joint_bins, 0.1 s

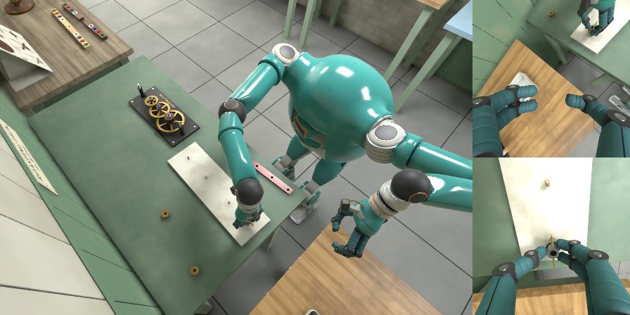R joints 120 15 -67 56 -93 97 65, 541 118 58, -1 0 -100, -100 -2 1, 14, tips 0 -16 145, 12 15 147, -12 16 147. L joints 104 120 -48 130 -73 75 -96, 433 339 232, 53 -8 -84, -67 -66 -35, 38, tips 0 28 130, 12 -27 130, -12 -27 130. Torso joints 381. Base. Camera 744 322 956, -31 -40 -86, -79 62 0

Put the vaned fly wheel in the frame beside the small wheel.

128 128 128 128 128 128 128 8 128 130 128 128 126 128 128 126 128 128 128 128 128 128 128 128 77 128 128 128 128 128 128 128 128 128 128 128 128 128
